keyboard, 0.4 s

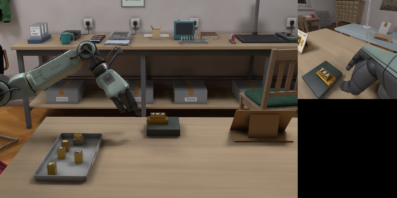R -54 452 1173, 48 86 15, 31 -1 -95, 22, tips 19 28 148, 20 86 150, 8 52 89, -13 48 79. Base. Camera 550, 0 33 94, 100 1 0

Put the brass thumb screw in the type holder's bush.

> a37 f4 s18 i2 q15 l4
